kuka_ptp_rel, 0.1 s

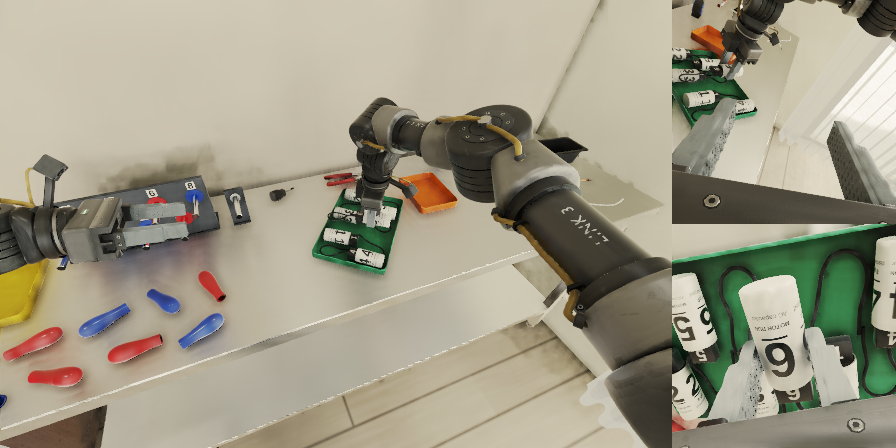R joints 93 7 -116 42 -70 14 63, 705 -212 83, 12 -5 -99, -90 41 -13, 34. L joints 42 47 -17 119 -59 17 -92, 505 165 314, 24 -95 -20, -92 -28 26, 70. Torso joints 771. Camera 132 -14 622, 72 -12 -69, -17 -99 0

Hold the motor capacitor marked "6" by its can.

R: PTP_REL {A1 1.87, A2 2.38, A3 1.27, A4 7.89, A5 0.52, A6 -4.47, A7 1.99}
R: GRIP(0.0)
L: PTP_REL {A1 4.11, A2 -1.91, A3 -3.24, A4 -3.03, A5 -3.00, A6 -0.18, A7 -0.23}
L: GRIP(30.0)
SET_torso({t1 -1.3})
